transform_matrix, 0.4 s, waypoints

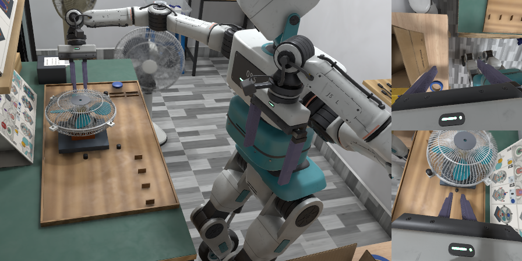R 531 -461 104, 11 53 -84, 98 -21 -1, 25. L 282 279 307, 0 0 -100, 0 -100 0, 128. Base. Camera 788 803 865, -42 -70 -58, -89 45 10
right matrix: 0.178 0.978 0.106 0.531 0.825 -0.207 0.525 -0.461 0.536 -0.007 -0.844 0.104; gripper: 0.025
left matrix: 1.000 0.000 0.001 0.282 0.000 -1.000 0.000 0.279 0.001 0.000 -1.000 0.307; gripper: 0.128
base: 0.000 0.000 0.000

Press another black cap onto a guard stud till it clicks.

right matrix: 0.155 0.983 0.097 0.538 0.828 -0.183 0.530 -0.434 0.538 -0.002 -0.843 0.056
left matrix: 1.000 0.000 0.000 0.281 0.000 -1.000 0.000 0.279 0.000 0.000 -1.000 0.307
